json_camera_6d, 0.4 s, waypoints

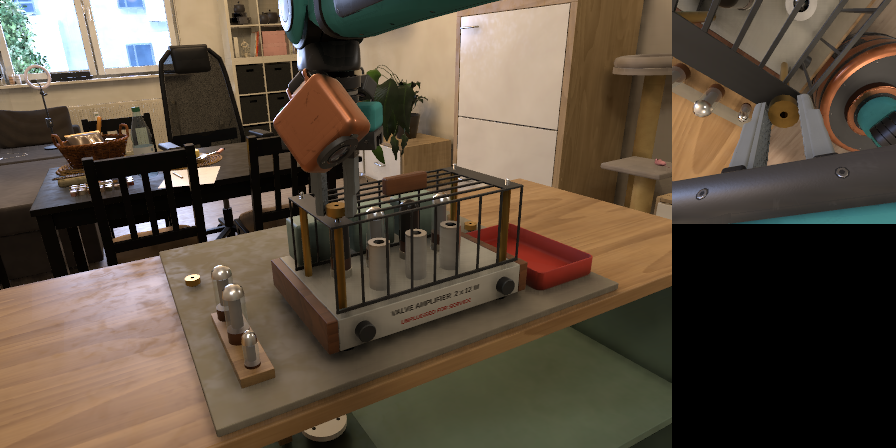R 0 -23 583, 5 94 34, 95 5 -29, 26. Camera 399, -6 -94 -35
{"arm": {"position": [0.000, -0.023, 0.583], "rotation": [0.294, -0.342, 0.892, 0.954, 0.054, -0.294], "gripper": 0.026}}

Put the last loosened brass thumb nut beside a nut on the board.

{"arm": {"position": [0.000, -0.026, 0.582], "rotation": [-0.157, -0.334, 0.929, 0.986, -0.112, 0.126], "gripper": 0.012}}
